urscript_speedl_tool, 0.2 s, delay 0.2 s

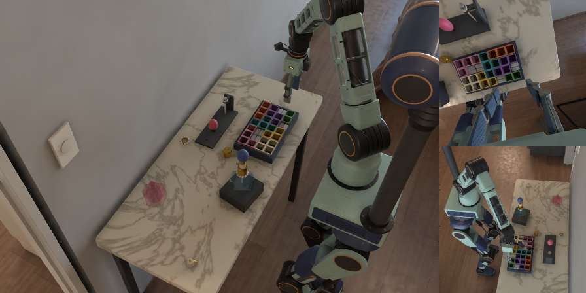R 247 1218 1274, 0 100 0, 47 0 88, 70. Base. Camera 1395, -1 77 64, 100 2 0

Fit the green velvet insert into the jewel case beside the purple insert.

halt
